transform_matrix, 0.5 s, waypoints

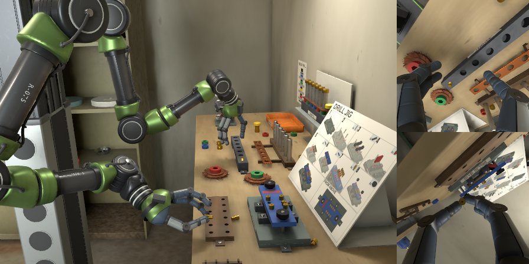R 340 -224 70, 96 -1 -26, 16 83 53, 14, tips 0 -11 145, 12 11 147, -12 28 146. L 482 296 101, 0 0 -100, 77 64 0, 78, tips 0 48 146, 12 -47 147, -12 -47 147. Base. Camera 321 -1038 531, 2 96 -29, 100 -3 -4
right matrix: -0.211 0.157 0.965 0.340 0.556 0.831 -0.013 -0.224 -0.804 0.534 -0.262 0.070; gripper: 0.014; thumb: 0.000 -0.011 0.145; index: 0.012 0.011 0.147; middle: -0.012 0.028 0.146
left matrix: -0.640 0.769 0.004 0.482 0.769 0.640 -0.001 0.296 -0.004 0.003 -1.000 0.101; gripper: 0.078; thumb: 0.000 0.048 0.146; index: 0.012 -0.047 0.147; middle: -0.012 -0.047 0.147
base: 0.000 0.000 0.000

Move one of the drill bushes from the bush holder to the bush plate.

right matrix: -0.704 -0.076 0.706 0.392 0.297 0.871 0.390 -0.201 -0.645 0.485 -0.591 0.109; gripper: 0.000; thumb: 0.000 -0.006 0.143; index: 0.012 0.003 0.143
left matrix: -0.640 0.769 0.005 0.481 0.769 0.640 -0.002 0.297 -0.004 0.003 -1.000 0.101; gripper: 0.079
